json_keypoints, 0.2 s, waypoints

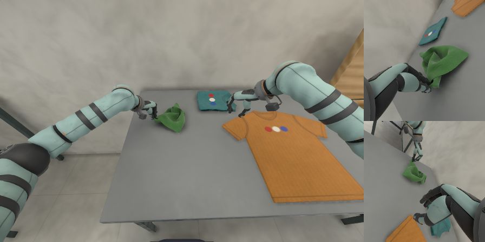R 566 -207 152, 1 0 -100, 66 75 0, 26, tips 13 20 104, 18 59 106, 3 59 105. L 641 137 54, 3 -2 -100, -85 53 -3, 0, tips 11 -37 105, 19 -46 106, 3 -40 104. Base. Head 0 35. Camera 184 0 507, 69 0 -72, 0 -100 0
{"right": {"points": [565.8, -206.9, 272.4, 551.1, -224.3, 152.3, 581.8, -189.5, 152.5], "thumb": [12.8, 20.1, 103.9], "index": [17.9, 59.0, 105.6], "middle": [3.5, 59.1, 105.1]}, "left": {"points": [637.3, 139.4, 173.5, 632.0, 142.5, 53.2, 649.0, 132.0, 53.8], "thumb": [11.1, -36.7, 105.2], "index": [18.8, -45.7, 106.5], "middle": [3.0, -40.4, 104.4]}, "base": [0.0, 0.0, 0.000], "head": [0.001, 0.612]}

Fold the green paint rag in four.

{"right": {"points": [565.9, -206.7, 272.3, 551.0, -224.3, 152.2, 582.1, -189.1, 152.4], "thumb": [12.8, 19.9, 103.9], "index": [18.1, 59.3, 105.0], "middle": [3.1, 59.2, 105.8]}, "left": {"points": [633.7, 139.1, 189.8, 628.2, 142.3, 69.5, 645.2, 131.7, 70.2], "thumb": [13.9, -52.3, 100.0], "index": [16.6, -33.1, 101.8], "middle": [3.6, -38.6, 103.5]}, "base": [-0.1, 0.1, 0.001], "head": [0.003, 0.612]}
